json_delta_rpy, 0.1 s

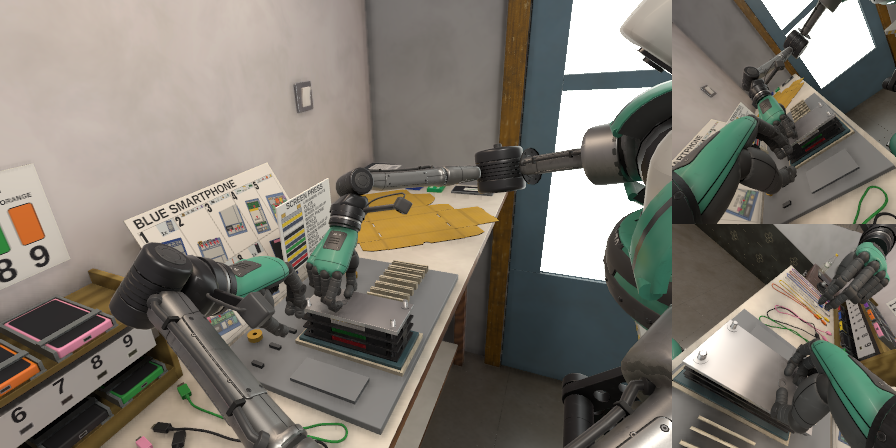R 511 39 84, 0 3 -100, -1 100 3, 9, tips 17 30 106, 18 64 108, 6 44 74, -10 40 66, -21 39 59. L 505 201 166, 0 -35 -94, 1 94 -35, 17, tips 15 -31 125, 23 -63 125, 6 -63 125, -10 -41 66, -21 -39 59. Base. Camera 198 558 494, 47 -79 -38, -87 -48 -9

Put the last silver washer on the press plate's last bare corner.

{"right": {"position": {"x": 0.0, "y": 0.2, "z": -0.4}, "grip": 0.02}}
